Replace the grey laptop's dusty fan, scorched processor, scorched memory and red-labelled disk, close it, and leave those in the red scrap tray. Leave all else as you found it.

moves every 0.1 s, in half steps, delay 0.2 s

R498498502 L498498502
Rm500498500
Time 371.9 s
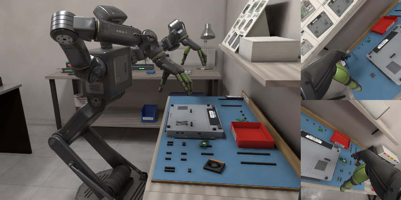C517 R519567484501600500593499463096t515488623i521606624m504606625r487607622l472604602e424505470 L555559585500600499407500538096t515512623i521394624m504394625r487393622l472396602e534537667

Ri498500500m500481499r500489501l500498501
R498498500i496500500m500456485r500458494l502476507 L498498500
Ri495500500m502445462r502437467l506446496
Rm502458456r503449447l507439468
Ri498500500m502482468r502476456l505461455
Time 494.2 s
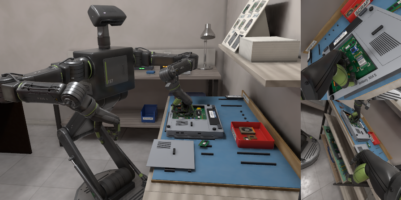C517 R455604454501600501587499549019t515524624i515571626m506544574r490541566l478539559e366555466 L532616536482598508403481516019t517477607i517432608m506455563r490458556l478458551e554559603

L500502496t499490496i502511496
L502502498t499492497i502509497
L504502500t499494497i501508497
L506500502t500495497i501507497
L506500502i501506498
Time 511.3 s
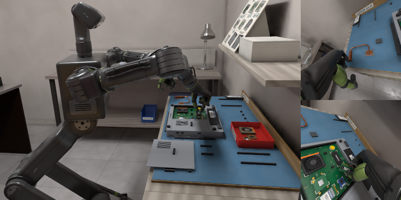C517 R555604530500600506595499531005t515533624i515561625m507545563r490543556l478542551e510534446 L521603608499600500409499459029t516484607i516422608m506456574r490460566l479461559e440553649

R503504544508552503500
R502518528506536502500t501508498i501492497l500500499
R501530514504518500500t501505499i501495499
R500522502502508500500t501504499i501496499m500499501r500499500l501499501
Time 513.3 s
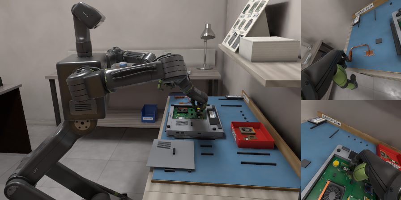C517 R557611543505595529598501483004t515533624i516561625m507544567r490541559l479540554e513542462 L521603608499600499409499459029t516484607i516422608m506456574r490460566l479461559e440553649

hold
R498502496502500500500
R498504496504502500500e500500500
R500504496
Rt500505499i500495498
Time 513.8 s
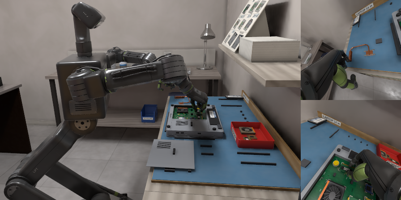C517 R557611543505595530598501482004t515533624i516561625m507544567r490541559l479540554e514542461 L521603608499600499409499459029t516484607i516422608m506456574r490460566l479461559e440553649

Rt500506499i500494498m500500499r500501499
Rt501507498i501493498m500500498r500501498l500501499
R498502496t501509497i501491497m500500497l500501498
R498500496t501510497i501490497r499501498
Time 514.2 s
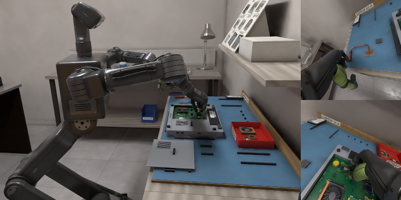C517 R557611543505595531598501482004t515533624i516561625m507544566r490542558l479540553e513542461 L521603608499600499409499459029t516484607i516422608m506456574r490460566l479461559e440553649

R498498498500504500500m500501498
R498498498500506500500l500501499
R498498498500506500500t501508497i501492497
Rt501504499i501495499
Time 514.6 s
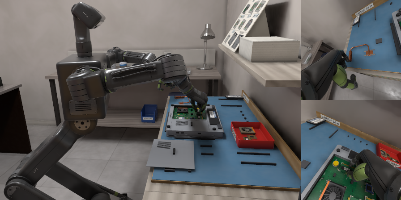C517 R557611543505595531598501480004t515534624i515561625m507545563r490543557l478541552e513542462 L521603608499600499409499459029t516484607i516422608m506456574r490460566l479461559e440553649

Ri501496499m500499501r500500501l501499501
Rm499499502r500499502l501499502
Rt500504499m499499503
Rt500503499
Rt500501499i500498499m500500502r500500502l501500502
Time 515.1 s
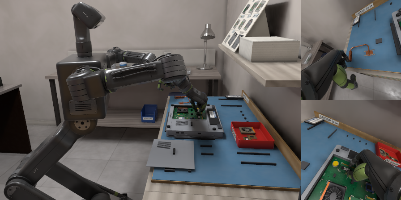C517 R557611543506595531598501478004t515533624i516561625m507544564r490542557l478541552e513542462 L521603608499600500409499459029t516484607i516422608m506456574r490460566l479461559e440553649

Rt500497500i499502500m500498504l500500503
Rt500495501i499505500m500500507r500498506l501498505
Rt500494501i499505500m500500506l500499503
Ri499505500r500499504
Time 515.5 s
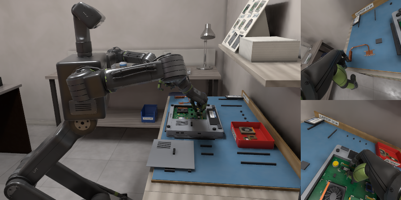C517 R557611543506595531598501478006t515531624i515562625m506542569r490541561l478540556e513542462 L521603608499600499409499459029t516484607i516422608m506456574r490460566l479461559e440553649

Rt500498500m500500502r500500502l500500502
Ri500501500
Rm500500501r500500501
Ri500499500
hold
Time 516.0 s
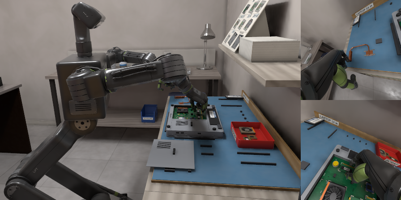C517 R557611543506595531598501478013t515527624i515567625m506543574r490540566l478539559e513542462 L521603608499600499409499459029t516484607i516422608m506456574r490460566l479461559e440553649

hold
R498488498496500500500
R498480498492500501500t500505500i500496500
R498482500486498501500
R498488502478496504500t500505500i500495500
R498492502474496504500t500504500i501495500
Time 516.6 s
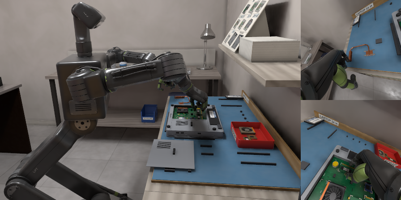C517 R557609543505596527598501478010t515529624i515565625m506543574r490540566l478539559e513540465 L521603608499600500409499459029t516484607i516422608m506456574r490460566l479461559e440553649

R498494502472494504500t500504500i501495500
R498494502476494504500t500504500i501495500
R498494502480496503500t500504500i500495500
Rt500504500i500495500
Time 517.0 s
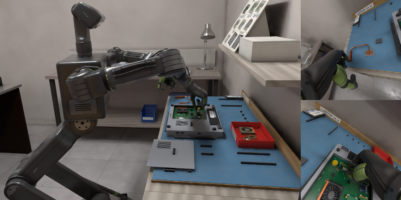C517 R557608543502599510598500482002t515534624i516560625m506543574r490540566l478539560e512538471 L521603608499600500409499459029t516484607i516422608m506456574r490460566l479461559e440553649

R498496498496500500500t499505500i500495500
Rt500505500i501495500
Rt500501499i500498499
R500500498t501509497i502490497m500500499r500500499l501500499
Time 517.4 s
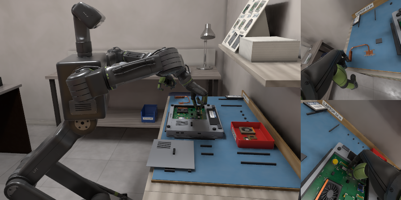C517 R557607544500600501599500483000t515540625i516554626m506543574r490540566l478539560e511538476 L521603608499600500409499459029t516484607i516422608m506456574r490460566l479461559e440553649

R500506500t501511496i502489496m500500497r500500497l501500497e504518500
R502512500t500506499i500496499e504522500
R502508498t500506499i500496499m500500497r500500497e502514500
R500502498500500498500m500500497r500501497l500500498
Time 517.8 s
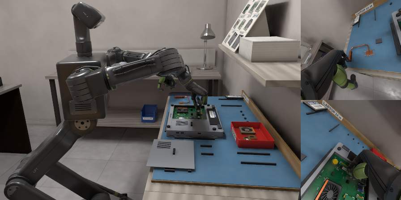C517 R557609544500600500599500483000t515540624i517551625m506543572r490540564l479539558e512540476 L521603608499600499409499459029t516484607i516422608m506456574r490460566l479461559e440553649

Rt501505498l500501498
R496498498t501504498i501497499r500501499l500500499
Ri501498499m500500501r500500501l500500501
Rt500504499
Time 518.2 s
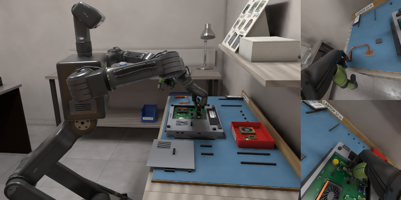C517 R558610544500600500599500483000t514540625i517551625m506543569r490541561l479540555e512541476 L521603608499600499409499459029t516484607i516422608m506456574r490460566l479461559e440553649

Rt500504499i500500499m500500502r500500502l500500502
Rt500504499i500501500m500500502r500500502
Rt500504499i500502500m500500503r500500502l501499502
Rr500500502
hold
Rt500503499l500500501
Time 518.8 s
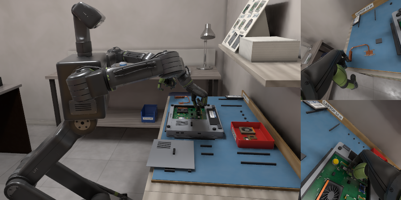C517 R557610544500600500599500483000t515539625i518550625m506543573r490541564l479539558e512541476 L521603608499600499409499459029t516484607i516422608m506456574r490460566l479461559e440553649

Rm500500501
Ri500502500
Rt500504499
hold
hold
Rt500503499
hold
hold
hold
Rt500504499i500501500
hold
hold
Rt500503499
hold
hold
hold
Rt500504499
Rm500500499
hold
hold
Rt500503499
Ri500502500
hold
hold
Rt500504499i500501500
Rl500500499
hold
hold
Rt500503499
Ri499502500
Ri500502500
hold
hold
Rt500504499
hold
hold
Rt500503499
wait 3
Rt500504499
Rr500500499
R500504498
R500508498t500503499e502516498
R498512498e504524498
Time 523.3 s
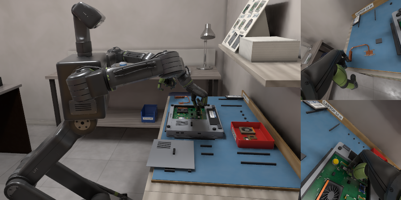C517 R557610544500600500599500483000t514539625i518550625m506543573r490541565l478539558e512541476 L521603608499600499409499459029t516484607i516422608m506456574r490460566l479461559e440553649

R498514498t501510497i501494497m500500499e504526498
R498518498t502511497i501492497m500500498r500500498l501501499e504528500
R498524496t502513496i501491496m500500497l501501498e502526498
R500530496t503513496i501490496m500500497r500500497e502528500
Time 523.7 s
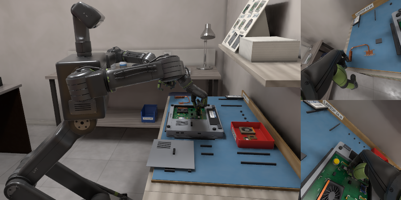C517 R557611544501600501599499483000t513540624i519549625m506543572r490541564l479539558e513545475 L520603608499600500409499459029t516484607i516422608m506456574r490460566l479461559e440552649

R500534496t503515495i501489495r500501498l500500498e502530502
Rt503516495i500488495m500501498r500501498l500500498e502526502
R500534494t504517494i500487494m500501498r500501498
R501534492498500502500t505518494i501487494m500501498l500501498
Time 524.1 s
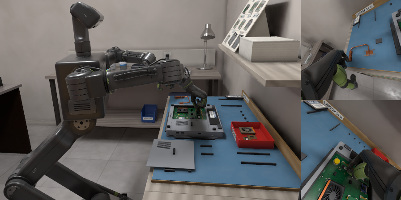C517 R557611544501600501599499483000t513540624i520547624m506543569r490541561l479540556e513548475 L520603608500600500409499459029t516484607i516422608m506456574r490460566l479461559e440552649

Rt506520493i503486493m500500498r500500498
Rt506521493i503485493
Rt506523492i503484492m500500498r500501498l500500499 Lt500502503i500497505m500500504
Rt506524491i503482491 Lt501509512i501488514m499495523
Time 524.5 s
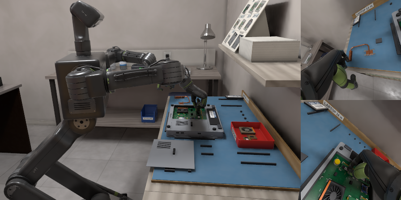C517 R557611545501600502599499483000t511540624i517547624m506544567r490542559l478541553e513549474 L520603608499600499409499459029t516484607i516422608m506456574r490460566l479461559e440552649

Rt506525490 Lt501518516i502478516m498477542
Rt506526490i503480490m500500499l500501499 Lt499524512i504477510m499446544
Rt506527489i503479489m500500499r499500499 Lt499518505i506489504m500447528
Rt506526488i504479488m500501498l500501499 Lt498510500i506495500m502460509
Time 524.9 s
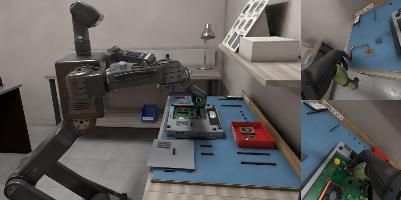C517 R557611544501600502599499483000t512541625i518547624m506544565r490543558l478541552e513549474 L520603608500600500409499459070t517502624i518399624m504434617r490460566l479461559e441552649

Rr500501499 Lt499504499m502483500
Rt506525488i505480489r500501499 Lm501493499
R499532492t506525488i505481489 L508500499t499493501i500506501m501505499
R498514494498500502500t505518492i504488494m500499502r500499501l501499501 L524500500500508500500t500488501i500512501m500511500
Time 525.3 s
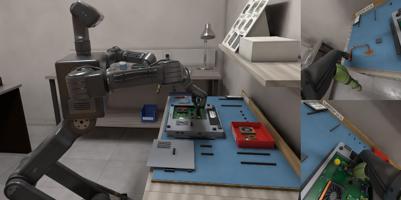C517 R557611544502600502599499483000t511540624i517547624m506545563r490543557l478542552e513549474 L520603608500600499409499459096t515512623i524395624m506395626r490460566l479461559e440552649

R498494496t504505497i502502500m500498507r500498506l501499503 L544500501500518500500t500487501i500513500m500512500
R500470496t504493500i501512502m500499507r500498508l500498505 L569500505500528500500t500488500i500510500m500512500
R498450494500500498500t504492500i501512502m500500506r500498507l500499503 L585500506500534498500t500488500i500511500m500512500
R492458477t502493501m500500506r500499505l500499502e498470476 L593498507502538498500t500487500i500512500m500512500
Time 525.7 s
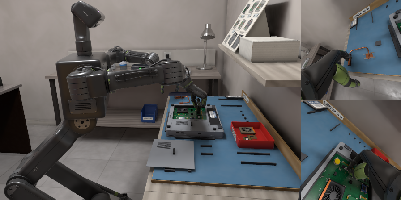C517 R558609544500600501598500483000t511541623i518551625m506544569r490541561l478541554e513547474 L530603609499600499404499471074t515498624i524409625m506408625r490460566l479461559e445552648

R488478451i499503501r500500502l500500502e500476452 L591500507502540498500t500487500i500511500m500512500
R488492423t500500501r500500501e502486426 L581508506500534498500t500489500i500512500m500512500e553498480
R487496403i499498500e499488406 L565516505500526498500t500491500i500512500m500512500
R484498393t501502500l501500501 L538528501502516498500t500491500i500512500m500512500
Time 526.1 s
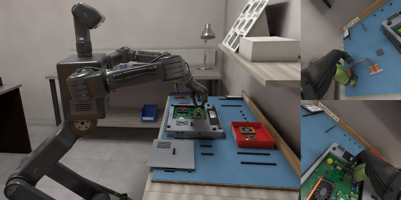C517 R556603537501600502599499483003t513534624i518560626m506543574r490540566l478540557e513543468 L548604610500600500400500496048t515484625i523421626m506421625r490460566l479461559e454552646

R482498393l501500501 L514534501502508498500t500490500i500506500m500511500
R482498395 L502520500t500491500i500506500m500505500
R482498393t501501500i500499499l500499501e471492402 Lt500496500i500504500m500503500
R484498393 Lt500499499i500502499m500502499
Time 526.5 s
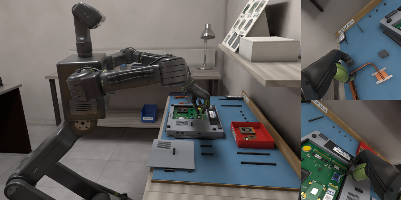C517 R552603511502600502598499483000t514536624i517558626m506543575r490540566l479540558e510541440 L555611611500600500400500507021t515472625i524434626m506436625r490460566l479461559e461554643

R484498393i499499500 Lt501491497i499505498m500506498r500500499l500499499
R484500393498500502500t501501500 Lt500495499i500503499m500502499r499500500l500499500
R484498395i499499500e443504412 Lt501489497i499506499m500504498r500500498l500499498
R484498395e436502417 Lt501484495i499508498m499506497r500500497l501500497
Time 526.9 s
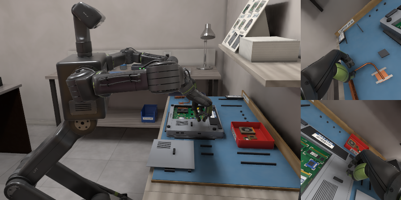C517 R549603488501600501599499483000t515536624i516557626m506543575r490540566l478539559e501541419 L555611611501600500400501506010t516465623i523440624m506440624r490460565l479461559e461554643

R484498395 Lt499505501i501497501m500497501r500500501l500501501
R484498395500500502500 Li501494502r500500502l500500502
R484498395 Lt499512504l500500502
R484498395 Lm500498501
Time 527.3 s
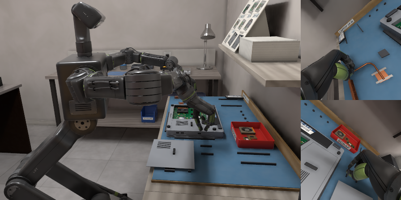C517 R546603468501600501599499483000t515537624i516556626m506543575r490540566l478539559e489543405 L555611611501600500400501506003t516460622i523442624m506441623r490460565l479461558e461553643

R485498401 Lt500502501
R488498423
R490498449
R494498474
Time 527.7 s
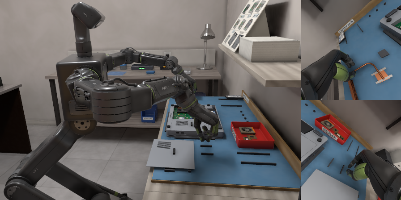C517 R542603444501600501599500483000t515537624i516556626m506543575r490540566l478539559e467549389 L555610611501600501400501506016t515469625i524438626m506437625r490460566l478461559e461553643

hold
hold
hold
hold
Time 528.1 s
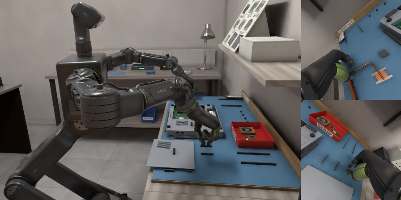C517 R542603440500600501599500483000t515537624i516556626m506543575r490540566l478539559e464549388 L556611611501600501400501506016t515469625i524438626m506437625r490460566l478461559e461554643

hold
hold
L498496500
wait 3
L498512498
L496526496498500498500
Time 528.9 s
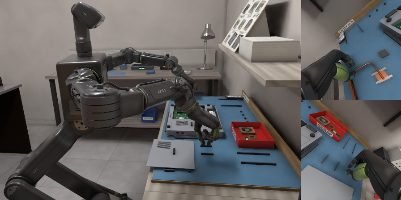C517 R542603440500600501599500483000t515537624i516556626m506543575r490540566l478539559e464549388 L555610611501600501400501506016t515469625i524438626m506437625r490460566l478461559e461553643

L496530496
L498526496
L498514496
R498498500 L498504498498500500500
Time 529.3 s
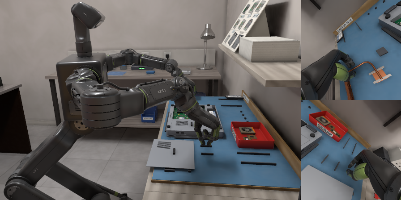C517 R542603440500600501599500483000t515537624i516556626m506543575r490540566l478539559e464549388 L555616610501600500400501506016t515469625i524438626m506437625r490460566l478461559e461555643

hold
L498504500500500500500
Lt502500500
hold
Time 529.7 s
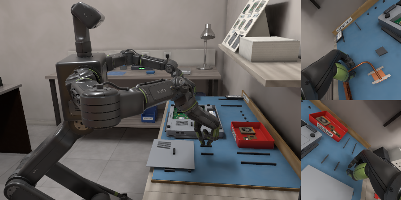C517 R542603440500600501599500483000t515537624i516556626m506543575r490540566l478539559e464549388 L555616610502600499400502506016t514469624i524438626m506437625r490460566l478461559e461556643

hold
L498502500
L498500500t502495500i500506500m500504500
Lt501495500
Lt501495500i500506500m500505500
Lt501493499i500506499m500505500
Li500506499m500505500
